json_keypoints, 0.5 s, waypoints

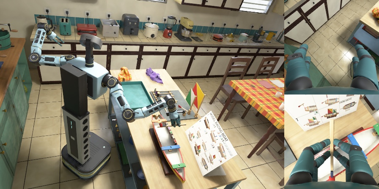R 177 -771 224, 10 -49 -87, -96 -28 4, 3, tips 19 -9 131, 19 10 131, -19 10 131, -19 -9 131. L 231 613 396, 62 10 -78, 8 -99 -7, 112, tips 19 66 131, 19 -66 131, -19 -66 131, -19 66 131. Base. Camera -891 -943 1211, 72 35 -60, 53 -83 16
{"right": {"points": [164.9, -712.6, 328.6, 188.4, -767.6, 223.9, 166.1, -774.2, 224.9], "thumb": [18.5, -9.0, 130.6], "index": [18.6, 10.4, 130.6], "middle": [-18.6, 10.1, 131.3], "ring": [-18.6, -9.2, 130.8]}, "left": {"points": [156.5, 600.1, 489.1, 235.7, 547.2, 390.8, 225.8, 678.1, 400.6], "thumb": [18.6, 66.1, 131.0], "index": [18.6, -66.1, 131.0], "middle": [-18.6, -66.1, 131.0], "ring": [-18.6, 66.2, 131.0]}, "base": [0.0, 0.0, 0.000]}

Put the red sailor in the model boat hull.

{"right": {"points": [63.0, -723.8, 286.7, 77.7, -735.9, 167.8, 62.0, -748.2, 168.8], "thumb": [18.5, 2.9, 125.3], "index": [18.6, -7.8, 121.2], "middle": [-18.6, -10.0, 120.6], "ring": [-18.6, 9.1, 120.6]}, "left": {"points": [156.2, 600.3, 489.0, 235.4, 547.4, 390.7, 225.5, 678.4, 400.5]}, "base": [-0.1, 0.0, 0.000]}
